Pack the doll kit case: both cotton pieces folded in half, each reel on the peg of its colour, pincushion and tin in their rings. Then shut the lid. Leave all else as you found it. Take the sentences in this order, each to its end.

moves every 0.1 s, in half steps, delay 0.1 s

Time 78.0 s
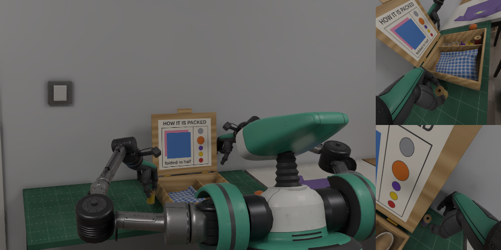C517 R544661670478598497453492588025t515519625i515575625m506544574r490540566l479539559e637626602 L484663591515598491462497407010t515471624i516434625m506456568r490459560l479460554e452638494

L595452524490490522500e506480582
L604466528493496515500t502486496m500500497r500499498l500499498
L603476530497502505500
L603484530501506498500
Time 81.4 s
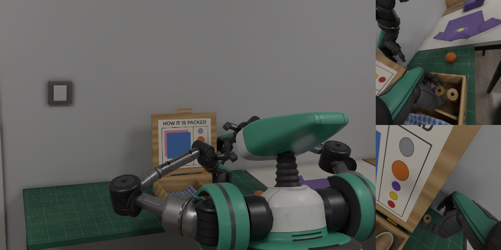C517 R544661670478598497453492588025t515519625i515575625m506544574r490540566l479539559e637626602 L548673609518598489449500414011t516471624i516434625m507455563r490458557l478458551e466643536

Lt500501500i500499500r500501500
Lt500501500i500498500r500501500
Lt500502500
Lt500502500i500498500
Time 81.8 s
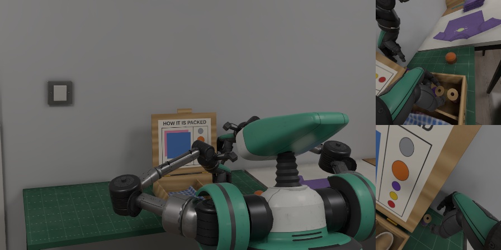C517 R544661670478598497453492588025t515519625i515575625m506544574r490540566l479539559e637626602 L548673609518598489449500414014t515473624i515432625m507455563r490458556l478458551e466643536

Lt500506500i500495500m500500502r500500502l500501501
Lm500501506r500501504
Lm500502507l500501504
Lt500502500m500501507r500501506l501502506
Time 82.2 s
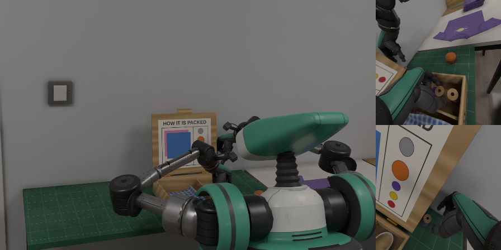C517 R544661670478598497453492588025t515519625i515575625m506544574r490540566l479539559e637626602 L548673609517598489449500414021t515478624i515427625m507457569r490459560l478459553e466643536

Lm500500505
Lr500500504l500500503
Lr500500502l500500502
Lr500500502
Lm500500501
